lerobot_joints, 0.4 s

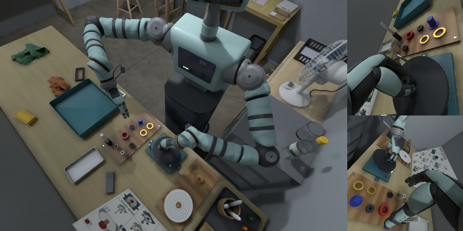R joints 61 77 -46 124 113 -67 14, 421 -172 223, 0 0 -100, 44 90 0, 81, tips 13 -10 103, 18 89 104, 3 90 105. L joints 55 55 -64 121 67 -63 42, 419 79 80, 3 1 -100, -58 82 -1, 16, tips 13 -24 104, 18 -53 105, 3 -54 105. Torso joints 259. Base. Camera 609 209 850, -41 -24 -88, -58 81 5
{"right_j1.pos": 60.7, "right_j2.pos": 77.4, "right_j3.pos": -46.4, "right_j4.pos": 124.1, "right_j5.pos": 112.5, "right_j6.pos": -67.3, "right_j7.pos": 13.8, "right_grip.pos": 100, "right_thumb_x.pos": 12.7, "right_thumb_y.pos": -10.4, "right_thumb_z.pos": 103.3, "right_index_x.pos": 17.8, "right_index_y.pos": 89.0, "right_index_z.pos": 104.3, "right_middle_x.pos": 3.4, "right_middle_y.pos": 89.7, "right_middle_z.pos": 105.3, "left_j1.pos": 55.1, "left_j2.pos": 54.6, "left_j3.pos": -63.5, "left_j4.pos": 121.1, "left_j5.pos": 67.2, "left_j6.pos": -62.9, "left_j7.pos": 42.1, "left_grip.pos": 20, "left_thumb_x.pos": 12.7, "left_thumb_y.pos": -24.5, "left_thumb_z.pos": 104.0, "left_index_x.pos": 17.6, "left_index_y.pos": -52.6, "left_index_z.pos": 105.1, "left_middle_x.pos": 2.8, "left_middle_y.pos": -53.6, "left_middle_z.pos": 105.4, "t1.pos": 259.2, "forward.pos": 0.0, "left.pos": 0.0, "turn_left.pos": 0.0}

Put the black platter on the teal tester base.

{"right_j1.pos": 60.6, "right_j2.pos": 77.5, "right_j3.pos": -46.4, "right_j4.pos": 124.1, "right_j5.pos": 112.5, "right_j6.pos": -67.3, "right_j7.pos": 13.8, "right_grip.pos": 100, "right_thumb_x.pos": 12.6, "right_thumb_y.pos": -10.3, "right_thumb_z.pos": 103.3, "right_index_x.pos": 17.8, "right_index_y.pos": 89.0, "right_index_z.pos": 104.3, "right_middle_x.pos": 3.4, "right_middle_y.pos": 89.6, "right_middle_z.pos": 105.3, "left_j1.pos": 51.9, "left_j2.pos": 52.8, "left_j3.pos": -64.3, "left_j4.pos": 119.6, "left_j5.pos": 61.5, "left_j6.pos": -61.1, "left_j7.pos": 41.1, "left_grip.pos": 2, "left_thumb_x.pos": 14.1, "left_thumb_y.pos": -41.4, "left_thumb_z.pos": 98.3, "left_index_x.pos": 16.9, "left_index_y.pos": -40.9, "left_index_z.pos": 101.2, "left_middle_x.pos": 3.8, "left_middle_y.pos": -46.6, "left_middle_z.pos": 101.4, "t1.pos": 259.2, "forward.pos": -0.1, "left.pos": 0.0, "turn_left.pos": 0.0}
